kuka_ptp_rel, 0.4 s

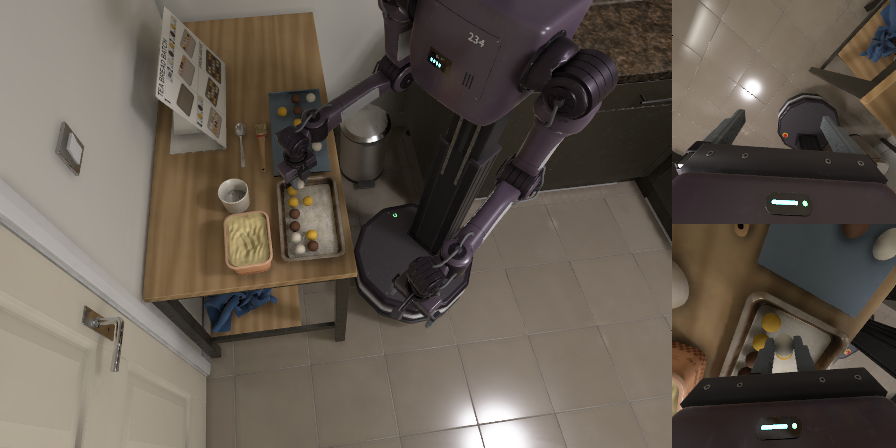R joints -13 0 8 97 -6 -86 92, 370 -274 868, -3 -2 -100, -100 7 3, 27. L joints -5 -1 6 97 -18 -92 12, 423 240 911, 0 0 -100, 0 -100 0, 110. Torso joints 931. Base. Camera 824 379 2014, -33 -36 -87, -74 68 1

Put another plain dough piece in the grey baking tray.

R: PTP_REL {A1 6.66, A2 1.49, A3 -14.52, A4 -6.25, A5 3.65, A6 1.24, A7 4.19}
R: GRIP(25.2)
